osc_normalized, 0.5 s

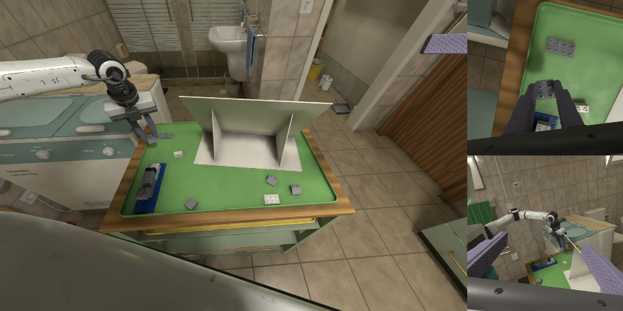R 436 -206 448, -3 100 -7, 94 1 -34, 128. L 488 443 93, 14 11 -98, 64 -76 1, 31. Base. Head 15 50. Camera 144 20 499, 62 17 -77, 26 -97 0

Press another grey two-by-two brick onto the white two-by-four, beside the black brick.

[0.000, 0.000, 0.000, 0.000, 0.000, 0.000, -1.00, -0.500, -0.252, 0.023, -0.003, -0.007, -0.477, 1.00, 0.000, 0.000, 0.000, 0.000, 0.000]
